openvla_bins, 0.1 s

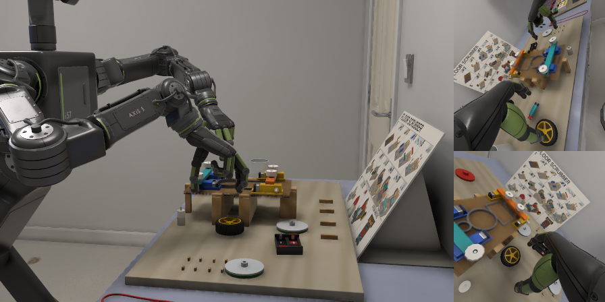R -21 77 1090, -1 98 18, 100 -1 9, 82, tips 15 -2 124, 24 95 125, 7 95 125, -10 40 66, -22 39 59. L -35 7 1427, -1 98 18, -59 -15 80, 82, tips 15 2 124, 24 -95 126, 6 -95 125, -10 -40 66, -21 -39 60. Base. Camera 1221, -1 -98 -18

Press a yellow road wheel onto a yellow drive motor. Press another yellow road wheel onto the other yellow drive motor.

134 138 135 127 142 130 218 128 128 128 128 128 128 128 128 128 128 128 128 128 128 128 129 138 139 128 115 125 218 128 128 128 128 128 128 128 128 128 128 128 128 128 128 128 128 128 128
